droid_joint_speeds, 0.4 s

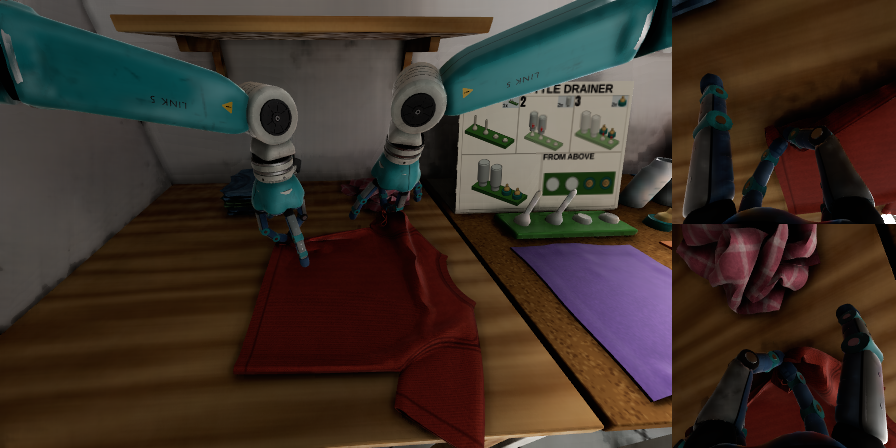R joints 72 43 -88 88 -115 63 60, 530 -199 823, 26 -4 -97, -96 -15 -25, 0, tips 0 -9 122, 75 0 122, 0 1 117, -75 0 122. L joints 76 11 -86 56 -98 71 -6, 497 11 802, 1 0 -100, 38 -92 0, 0, tips 0 8 121, 83 0 119, 0 -4 118, -75 0 122. Torso joints 470. Base. Head -11 37. Camera 162 -17 1077, 78 -16 -61, -20 -98 0

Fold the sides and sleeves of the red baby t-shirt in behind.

[0.00, -0.10, -0.02, -0.10, -0.18, -0.05, 0.06, 1.00, 0.000, 0.000, 0.000, 0.000, 0.000, 0.000, 0.000, 0.000, 0.000, 0.000, 0.000, 0.000, -0.01, -0.01, 0.02, -0.15, 0.04, 0.01, -0.13, 1.00, 0.000, 0.000, 0.000, 0.000, 0.000, 0.000, 0.000, 0.000, 0.000, 0.000, 0.000, 0.000, 0.000, 0.000, 0.000, 0.000, 0.00, 0.00]
